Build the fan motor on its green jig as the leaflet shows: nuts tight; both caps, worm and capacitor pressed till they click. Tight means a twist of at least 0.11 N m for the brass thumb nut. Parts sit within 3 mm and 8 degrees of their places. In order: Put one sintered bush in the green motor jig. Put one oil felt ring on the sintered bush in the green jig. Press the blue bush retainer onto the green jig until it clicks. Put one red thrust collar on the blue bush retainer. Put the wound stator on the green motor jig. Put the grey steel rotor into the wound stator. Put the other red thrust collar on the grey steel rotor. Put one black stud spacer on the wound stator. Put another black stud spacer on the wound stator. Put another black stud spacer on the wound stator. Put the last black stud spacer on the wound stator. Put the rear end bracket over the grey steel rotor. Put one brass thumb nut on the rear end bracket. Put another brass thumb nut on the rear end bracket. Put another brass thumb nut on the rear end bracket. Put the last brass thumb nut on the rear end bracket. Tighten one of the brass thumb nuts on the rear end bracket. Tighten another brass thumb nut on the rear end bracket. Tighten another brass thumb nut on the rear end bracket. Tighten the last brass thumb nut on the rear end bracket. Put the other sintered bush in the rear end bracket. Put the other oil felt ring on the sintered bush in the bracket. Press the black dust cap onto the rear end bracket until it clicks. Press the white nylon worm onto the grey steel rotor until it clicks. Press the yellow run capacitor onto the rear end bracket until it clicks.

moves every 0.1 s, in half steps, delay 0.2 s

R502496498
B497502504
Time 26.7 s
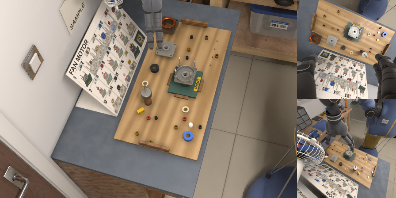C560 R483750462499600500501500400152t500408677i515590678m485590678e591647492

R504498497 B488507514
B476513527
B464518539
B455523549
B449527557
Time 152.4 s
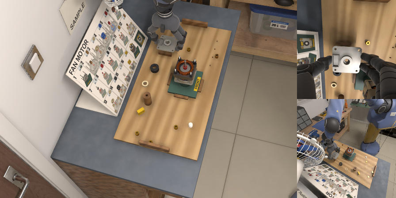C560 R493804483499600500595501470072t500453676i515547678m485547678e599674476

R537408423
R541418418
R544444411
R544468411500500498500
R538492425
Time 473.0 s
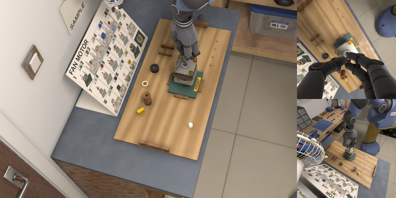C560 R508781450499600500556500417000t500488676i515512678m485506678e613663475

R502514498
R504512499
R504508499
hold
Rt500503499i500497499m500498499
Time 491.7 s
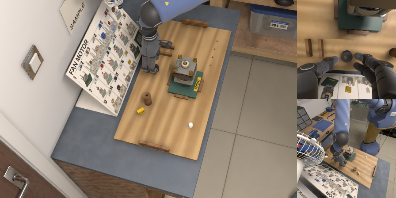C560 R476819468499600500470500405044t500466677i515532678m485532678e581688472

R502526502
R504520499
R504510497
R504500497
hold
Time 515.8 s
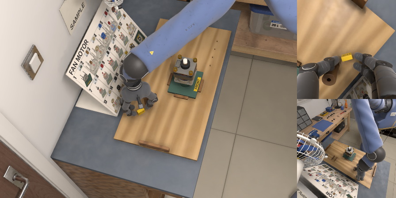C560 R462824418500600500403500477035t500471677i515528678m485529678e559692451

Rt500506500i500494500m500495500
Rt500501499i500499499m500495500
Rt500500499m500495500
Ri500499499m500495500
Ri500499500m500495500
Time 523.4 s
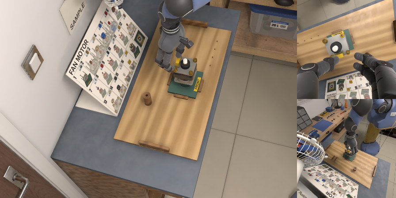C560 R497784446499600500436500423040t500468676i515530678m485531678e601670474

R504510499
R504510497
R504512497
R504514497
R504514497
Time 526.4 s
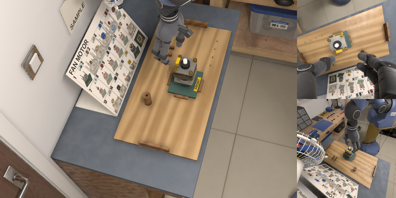C560 R497768445499600500436499423061t500457677i515540678m485540678e605662469

done
